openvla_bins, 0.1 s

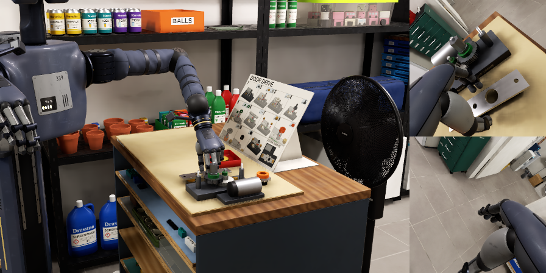R -374 8 953, 0 96 29, 82 17 -55, 96, tips 15 -12 123, 21 106 124, 4 106 125, -13 107 122, -28 104 102. L 4 112 1536, 0 96 29, -40 -27 88, 50, tips 15 -14 124, 24 -79 126, 7 -80 126, -10 -40 66, -21 -39 60. Base. Camera 590, 0 -96 -29

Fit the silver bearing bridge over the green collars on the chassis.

128 128 128 128 128 128 255 128 128 128 128 128 128 128 128 128 128 128 128 128 128 128 128 128 128 128 128 128 133 128 128 128 128 128 128 128 128 128 128 128 128 128 128 128 128 128 128
